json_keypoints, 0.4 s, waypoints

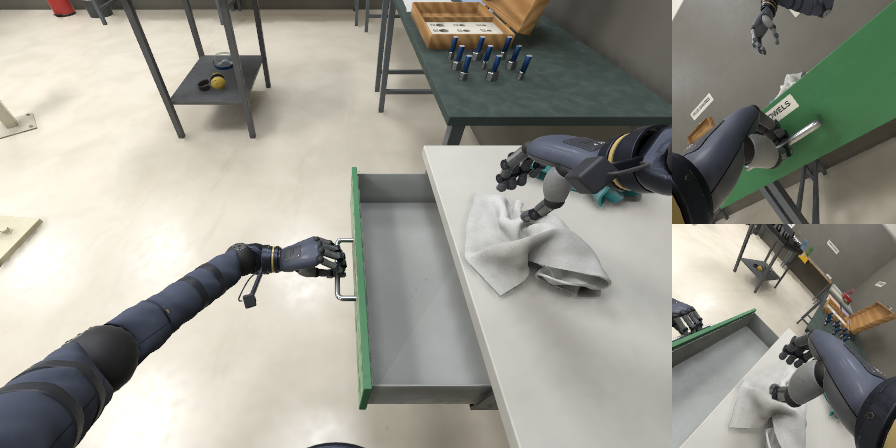R 471 -269 981, 17 5 -99, 95 26 17, 42, tips 15 18 124, 21 75 125, 4 75 125, -12 76 121, -27 78 109. L 533 -7 687, 4 -77 -64, -2 64 -77, 0, tips 15 -42 124, 20 -54 125, 3 -53 125, -13 -58 122, -28 -58 109. Base. Head 0 48. Camera 130 -1 1306, 67 0 -74, 0 -100 0
{"right": {"points": [451.4, -275.0, 1099.6, 442.0, -277.4, 976.1, 500.6, -261.5, 986.7], "thumb": [14.8, 18.1, 124.1], "index": [21.2, 74.9, 125.2], "middle": [3.9, 74.7, 125.0], "ring": [-12.1, 75.5, 121.5], "little": [-27.4, 77.9, 109.5]}, "left": {"points": [528.2, 84.4, 764.3, 532.7, -1.0, 679.5, 533.1, -13.8, 694.9], "thumb": [14.8, -42.1, 123.9], "index": [20.4, -53.8, 124.6], "middle": [3.4, -52.8, 124.7], "ring": [-12.7, -58.4, 121.5], "little": [-28.3, -57.6, 109.4]}, "base": [0.0, 0.0, 0.000], "head": [0.000, 0.839]}

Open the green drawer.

{"right": {"points": [451.1, -274.6, 1099.9, 441.4, -277.2, 976.4, 500.3, -261.1, 987.0], "thumb": [14.9, 18.1, 124.9], "index": [21.3, 75.6, 125.6], "little": [-27.4, 78.0, 109.5]}, "left": {"points": [529.1, 141.1, 766.2, 532.7, 55.7, 681.4, 533.3, 42.7, 696.8], "thumb": [20.7, -78.9, 103.0], "index": [19.7, -34.9, 115.6], "middle": [4.9, -44.8, 119.8], "ring": [-12.1, -54.9, 119.6], "little": [-27.3, -54.3, 108.5]}}
